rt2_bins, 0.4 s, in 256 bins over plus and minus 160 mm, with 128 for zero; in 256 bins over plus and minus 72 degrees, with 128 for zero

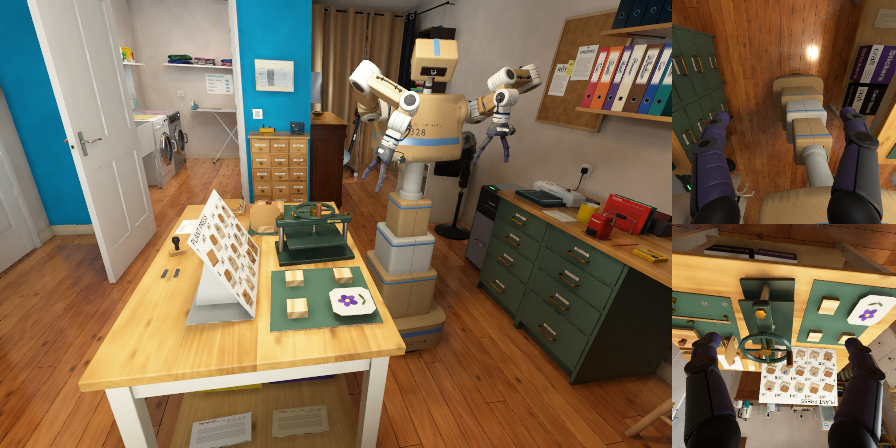R 415 -396 1106, -1 -37 -93, 100 -2 0, 126, tips 0 -81 142, 0 80 143. L 389 128 1183, 0 0 -100, 0 -100 0, 126, tips 0 75 146, 0 -74 147. Base. Camera 1506 -820 1464, -88 24 -41, 24 97 5

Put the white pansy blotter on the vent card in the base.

0 128 128 128 128 128 128 0 128 128 128 128 128 128 128 128 128 128 128 128 0 128 128 128 128 128 128 149 127 128
